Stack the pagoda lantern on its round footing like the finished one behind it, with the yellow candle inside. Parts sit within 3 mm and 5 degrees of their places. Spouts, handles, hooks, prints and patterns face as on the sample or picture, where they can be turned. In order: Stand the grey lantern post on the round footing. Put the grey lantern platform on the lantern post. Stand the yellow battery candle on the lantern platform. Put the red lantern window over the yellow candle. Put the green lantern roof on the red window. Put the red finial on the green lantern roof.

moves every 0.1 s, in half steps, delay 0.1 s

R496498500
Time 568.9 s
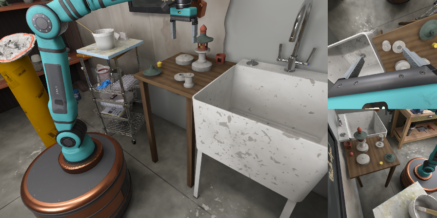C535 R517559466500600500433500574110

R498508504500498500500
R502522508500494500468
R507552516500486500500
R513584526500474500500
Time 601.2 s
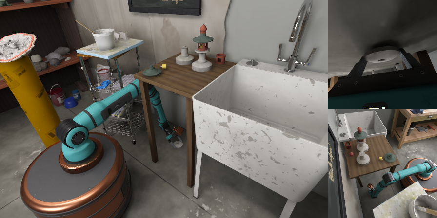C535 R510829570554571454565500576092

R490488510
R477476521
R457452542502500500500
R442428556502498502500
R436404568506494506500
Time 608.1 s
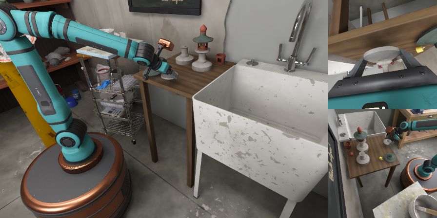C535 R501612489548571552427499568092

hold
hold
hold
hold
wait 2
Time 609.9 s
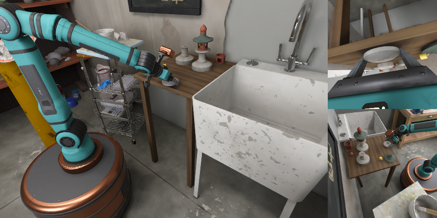C535 R501619488548571552427500568092

R498500500500500500518
hold
hold
hold
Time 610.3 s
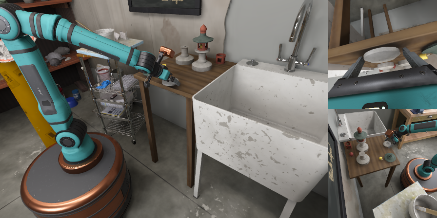C535 R501619488548571552427500568110

R494492496
R490480490
R483468485504504504500
R481462483510508510500
R481464485519514515500
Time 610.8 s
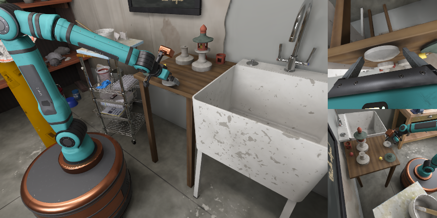C535 R500617487548571552427499568110

R484470487525520521500
R486474491529524525500
R488478490531526529500
R488480492531526529500
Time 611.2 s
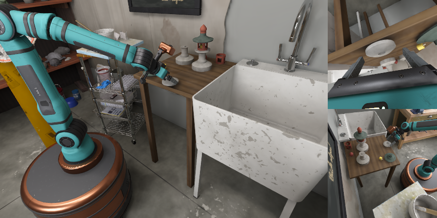C535 R497612485546569556436481575110

R488482492531524529500
R488482492533524529500
R490484492533524529500
R490484494533524529500
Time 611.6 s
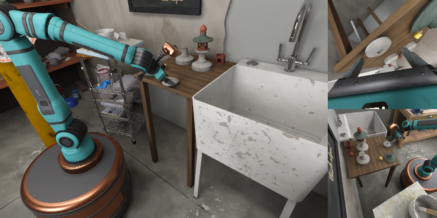C535 R496610484543566561450461577110

R490486494531524529500
R488484492531524529500
R488484492533524531500
R488486492533524531500
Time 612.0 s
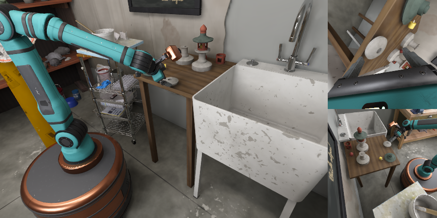C535 R494607482541561568471438573110

R490486492533524531500
R490488492533524531500
R490486492533524531500
R490488492533522531500
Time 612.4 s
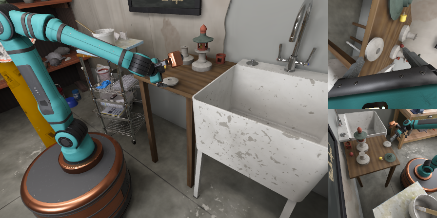C535 R493606481541556572490424564110

R490488492533522531500
R490490492533522531500
R490490490533522531500
R488492490533520531500
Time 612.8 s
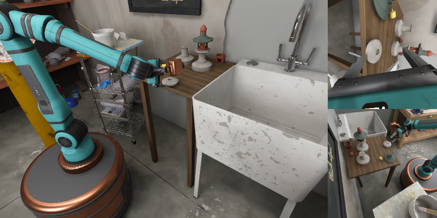C535 R491604480541548577514413547110

R488494490533520531500
R490496492535520531500
R492500492535520531500
R492502492535520531500
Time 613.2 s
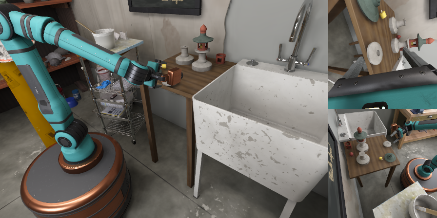C535 R490604479543540581534410527110

R494504494535520531500
R492504494535518531500
R494506494535518531500
R496506496535518529500
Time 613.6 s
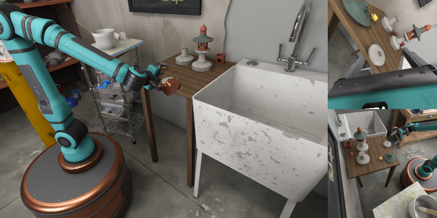C535 R489604478545533583549413508110

R496508496537518529500
R496508498537516529500
R498508498537516531500
R498510498537516531500
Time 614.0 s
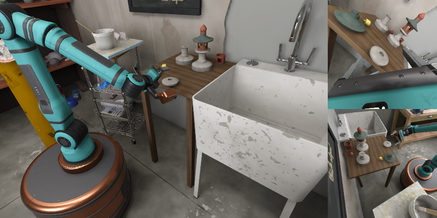C535 R489606477549523584562423485110

R500510498539516529500
R500510500539514529500
R500512500539514529500
R502510502539514529500
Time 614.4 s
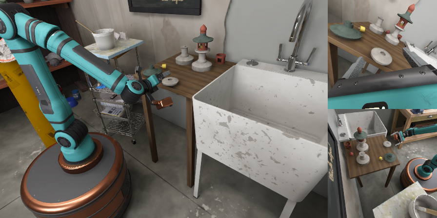C535 R489608477553513584572442463110

R502512502539514527500
R504510502539514527500
R504512502541512527500
R504514504541512527500
